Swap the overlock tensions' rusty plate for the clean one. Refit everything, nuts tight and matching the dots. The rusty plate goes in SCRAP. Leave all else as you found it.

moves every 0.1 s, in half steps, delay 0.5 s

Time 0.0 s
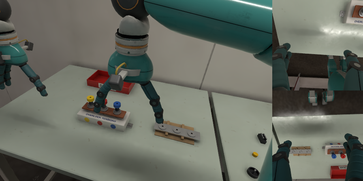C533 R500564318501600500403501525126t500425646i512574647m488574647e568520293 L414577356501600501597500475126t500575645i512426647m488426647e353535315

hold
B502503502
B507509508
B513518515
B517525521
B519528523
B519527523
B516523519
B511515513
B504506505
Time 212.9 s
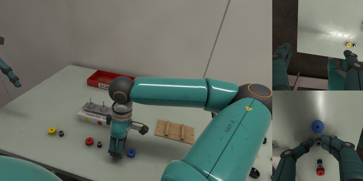C533 R494618333500600500473500404018t500482646i512517646m488517647e567554317 L386577365501600501599500485126t500575645i512426647m488426647e330536318

Rt500505498i500496499m500496499
Rt500507497i500495498m500495498
Rt500505498
Rt500505498
hold
Rt500505498i500496499
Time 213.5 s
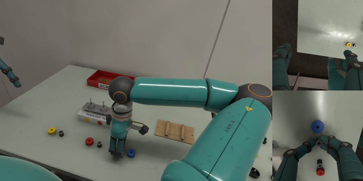C533 R494618333500600500473500404008t500488645i512513646m488513646e567554317 L386577365501600501599500485126t500575645i512426647m488426647e330536318

hold
R500484500t500506498m500495499
R500456500i500495498m500495498
R500426500
R498404501
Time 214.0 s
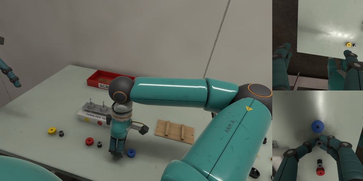C533 R494618333500600500473500404006t500489645i512512646m488512646e567554317 L386577365501600501599500485126t500575645i512426647m488426647e330536318

R496402520i500495498m500495498
R491416548t500507497i500494498e475464511
R486442576e466476525
R483474597e458494537
R483496605
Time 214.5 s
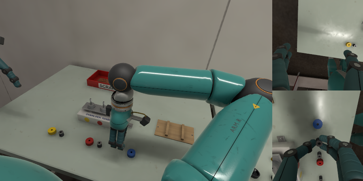C533 R494603333500600500473500404005t500489645i512512646m488511646e567547315 L387577365501600501599500485126t500575645i512426647m488426647e330536318

R482502604
R486508584
R490516556
R495516531
R499510511
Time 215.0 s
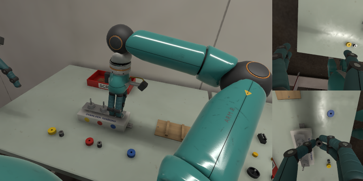C533 R491590351500600499473499404005t500489645i512512646m488511646e560542320 L386577365500600501599500485126t500575645i512426647m488426647e330535318

hold
R500500500
hold
R500502500
R500506503496500501500
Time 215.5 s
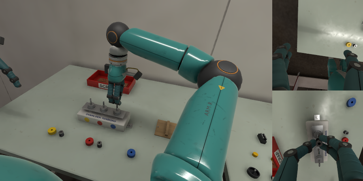C533 R489593368500600499473499404005t500489645i512512646m488511646e551546328 L387577365501600501599500485126t500575645i512426647m488426647e330535318

R500510503494500502500
R500510500
R500510500498500501500
R500510500
R500510500e503498497
R500510500
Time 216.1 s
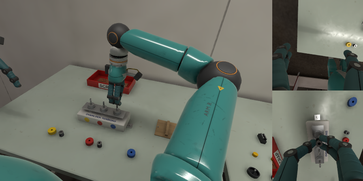C533 R489594368499600497473497404005t500489645i512512646m488511646e551547328 L386577365501600501599500485126t500575645i512426647m488426647e330535318

R500510500
R500510500
R500510500
R500510500
R500510500
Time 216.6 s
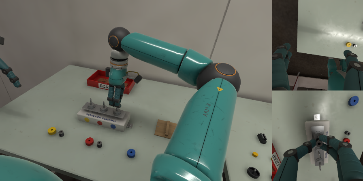C533 R489597368498600497473496404005t500489645i512512646m488511646e551547328 L386577365501600501599500485126t500575645i512426647m488426647e330536318

R500510500
R500510500
R500510500
R500508500
hold
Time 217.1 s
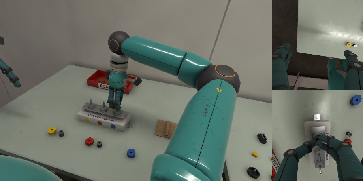C533 R489599368498600497473496404005t500489645i512512646m488511646e551549328 L386577365501600501599500485126t500575645i512426647m488426647e330536318

hold
hold
Rt500503499i500497499m500497499
R500500500500498500500t500501500i500499500m500499500
Rt500498500i500502500m500502500
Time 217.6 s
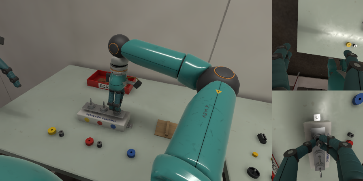C533 R489602368498600497473497404005t500489645i512512646m488511646e552550329 L386577365501600501599500485126t500575645i512426647m488426647e330536318

R500498500t500497500i500503500m500503500
R500494500t500496500i500504500m500504500
R500490500t500493500i500507500m500507500
R500486500i500505500m500505500
R501480502
R501470502t500498500
R499462498m500501500
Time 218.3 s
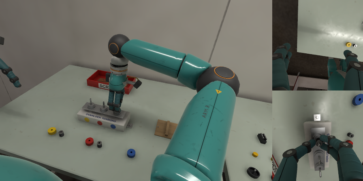C533 R489601368498600497474496404010t500487645i512514646m488513646e551550329 L386577365501600501599500485126t500575645i512426647m488426647e330536318

R493464485
R488474471502502499500
R479484449e505480490
R469494428e505480490
R465500417
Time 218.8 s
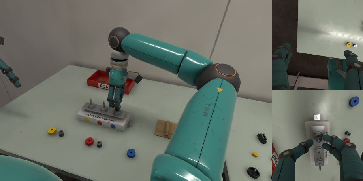C533 R489594368498600497474497404022t500480646i512519646m488519646e551547328 L387577365501600501599500485126t500575645i512426647m488426647e330536318

R463506412500500500500
R467526420502500499500
R473548433
R484570461500500500500e495522510
R493584485e496532511
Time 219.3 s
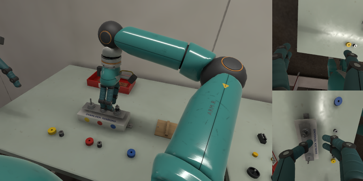C533 R482590352499600498473498404022t500480646i512519646m488519646e551542326 L386577365501600501599499485126t500575645i512426647m488426647e330535318

R497572497500500500500
R499552498
R500528500
hold
hold
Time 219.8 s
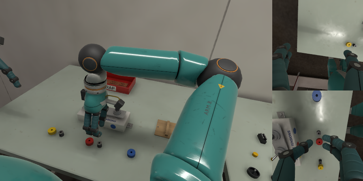C533 R476605338500600500473500404022t500480646i512519646m488519646e550546329 L386577365501600501599500485126t500575645i512426647m488426647e330536318

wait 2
R502512499t500502500i500498500m500497500
R502526499t500504499m500498500
R500528500t500502500m500498500
R500522500t500503499i500498499m500498499
R500512500t500499500i500499500m500499500
